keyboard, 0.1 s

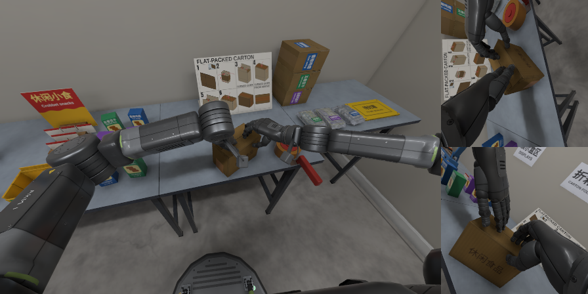R 115 438 422, -34 88 32, -66 -47 59, 31, tips 15 24 124, 21 70 125, 4 70 125, -13 71 121, -28 73 109. L -25 429 351, -48 87 9, -65 -28 -70, 29, tips 55 -104 74, 25 -144 96, 3 -152 104, -18 -144 97, -40 -123 85. Base. Head -6 46. Camera 1373, 0 75 66, 100 0 0

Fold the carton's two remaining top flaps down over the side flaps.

R> d15 r5 s6 e2 l6 L> x15
